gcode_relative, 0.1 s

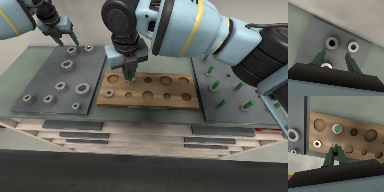R 487 69 121, 10 5 -99, 41 -91 0, 14. L 706 386 94, 27 5 -96, 19 -98 0, 62. Base. Head 3 56. Camera 185 3 439, 56 2 -83, 4 -100 0

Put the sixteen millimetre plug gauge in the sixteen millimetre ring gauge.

T1 G91 G1 X-5.9 Y20.8 Z0.6 A-0.1 B0.4 C1.2 S0.0
T2 G91 G1 X7.4 Y7.1 Z-2.1
